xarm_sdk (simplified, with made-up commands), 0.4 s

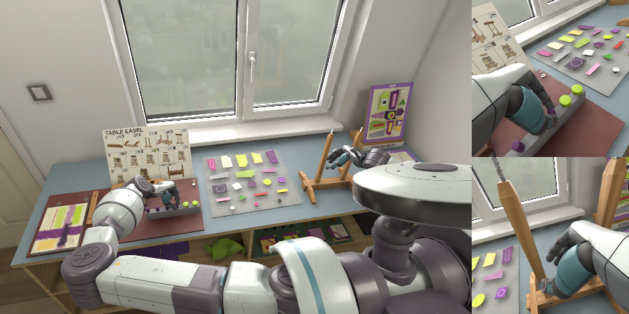R 753 -273 192, 32 55 -77, 87 -50 0, 38, tips 21 29 153, 30 87 155, 6 87 154. L 720 480 80, -13 -28 -95, -90 43 0, 0, tips 22 -44 153, 24 -74 154, 9 -54 83. Base. Camera -140 383 1112, 73 -16 -67, -19 -98 2
right.set_servo_cartesian([753.5, -273.2, 191.7, 179.8, -39.6, 60.4])
right.set_gripper_position(271)
right.move_thumb(21.3, 28.7, 153.0)
right.move_index(29.6, 86.7, 154.6)
right.move_middle(6.0, 87.5, 154.4)
left.set_servo_cartesian([720.3, 479.7, 79.8, -180.0, -18.1, -115.5])
left.set_gripper_position(2)
left.move_thumb(21.6, -43.5, 152.6)
left.move_index(24.5, -74.2, 154.3)
left.move_middle(8.7, -54.1, 83.1)
base.move(0.0, 0.0, 0.0)

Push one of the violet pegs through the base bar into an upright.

right.set_servo_cartesian([753.4, -273.3, 191.9, 179.8, -39.6, 60.4])
right.set_gripper_position(273)
right.move_thumb(21.5, 28.8, 153.2)
right.move_index(29.7, 86.5, 154.8)
right.move_middle(6.2, 87.9, 154.4)
left.set_servo_cartesian([720.9, 479.2, 122.1, -179.9, -18.1, -115.5])
left.set_gripper_position(0)
left.move_thumb(22.5, -54.2, 149.6)
left.move_index(26.2, -62.4, 150.6)
left.move_middle(8.8, -55.1, 79.6)
base.move(0.0, 0.1, 0.0)
